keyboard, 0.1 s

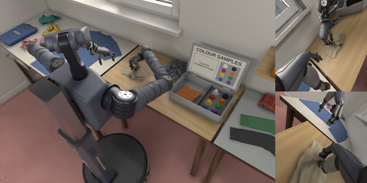R -130 974 1089, -2 100 -1, -82 -1 58, 0, tips 16 41 123, 23 56 125, 6 56 124, -11 43 56, -22 42 51. L -328 893 1113, 0 100 0, -92 0 -40, 80, tips 15 1 124, 24 -94 126, 7 -94 126, -10 -40 66, -22 -39 60. Base. Camera 1006, -8 75 66, 99 11 0

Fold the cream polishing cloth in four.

R> r3 x1
